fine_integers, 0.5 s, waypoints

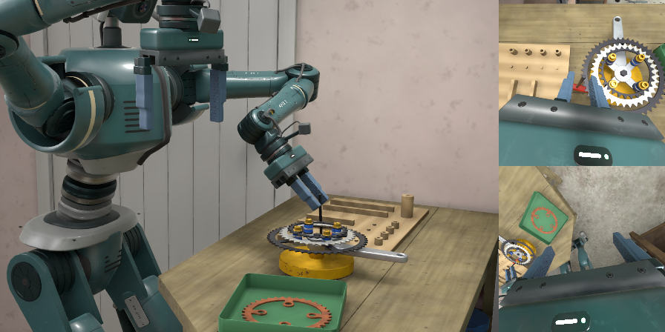R 436 -400 1206, 0 1 -100, -39 -92 0, 110. L 444 144 965, 70 4 -71, -12 -98 -18, 28. Base. Camera 945 -1261 1339, -42 89 -20, 90 43 1
43581,-39982,120578,-30748,6180,86,11000,44446,14408,96546,-27904,2769,-11351,2800,0,0,0

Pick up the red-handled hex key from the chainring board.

43577,-39997,120566,-30747,6180,88,11000,44496,14382,96521,-27899,2779,-11360,0,4,-2,-1
